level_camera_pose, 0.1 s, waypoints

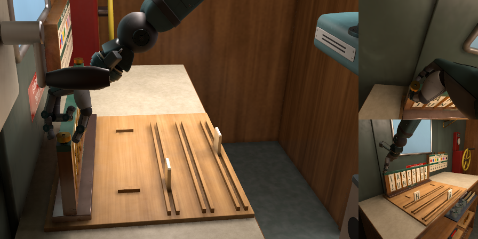R -207 390 735, -11 90 -42, -97 0 25, 21, tips 14 21 124, 16 72 126, 7 44 70. Base. Camera 597, 1 43 90, 100 -3 0
R448597434489590458403500525021t500500500i500500500m500500500 B500500500

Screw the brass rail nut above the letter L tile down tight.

R448597433500600492402499481021i501501499m500500504
